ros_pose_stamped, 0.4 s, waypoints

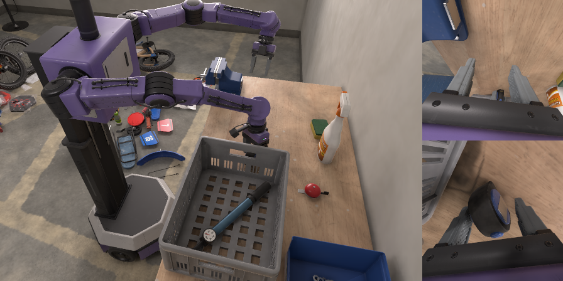R 653 -87 911, 6 -12 -99, -70 70 -12, 72. L 626 328 1019, -7 -41 -91, 98 -18 0, 58. Camera 636 -858 1742, -13 69 -71, 98 20 1
right_pose: {position: {x: 0.6532, y: -0.0867, z: 0.9108}, orientation: {x: -0.379, y: 0.923, z: -0.064, w: 0.004}}
right_gripper: {position: 0.0724}
left_pose: {position: {x: 0.6259, y: 0.3276, z: 1.0190}, orientation: {x: 0.749, y: 0.626, z: -0.165, w: 0.139}}
left_gripper: {position: 0.0575}

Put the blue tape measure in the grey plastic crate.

right_pose: {position: {x: 0.6522, y: -0.0888, z: 0.9102}, orientation: {x: -0.373, y: 0.925, z: -0.067, w: -0.001}}
right_gripper: {position: 0.0324}
left_pose: {position: {x: 0.6259, y: 0.3274, z: 1.0191}, orientation: {x: 0.749, y: 0.626, z: -0.165, w: 0.139}}
